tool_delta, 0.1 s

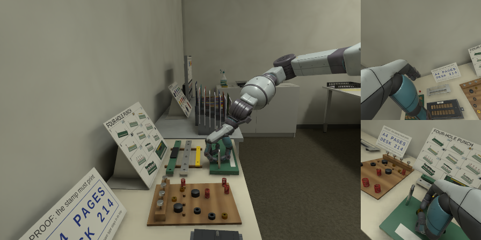R 147 451 925, 1 98 -21, -100 -1 -6, 2, tips 24 41 134, 27 72 136, 9 56 79. L 110 -110 402, 0 100 0, 98 0 20, 119, tips 22 14 152, 30 -130 154, 6 -130 154. Camera 479, -1 26 96, 100 4 0

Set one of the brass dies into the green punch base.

R498500500500500500498t501510495i502491495m500500500 L500500500
